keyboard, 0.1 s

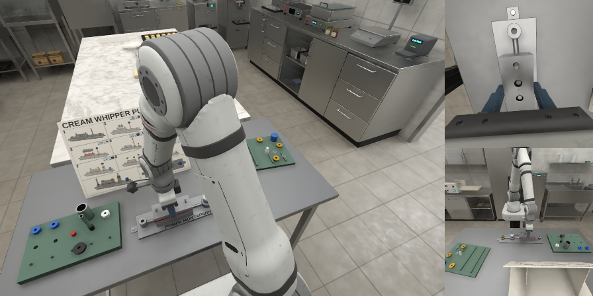R -176 648 400, 1 100 1, -37 0 93, 55. Base. Camera 715, 0 68 73, 100 0 0

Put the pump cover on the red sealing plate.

> f2 x10
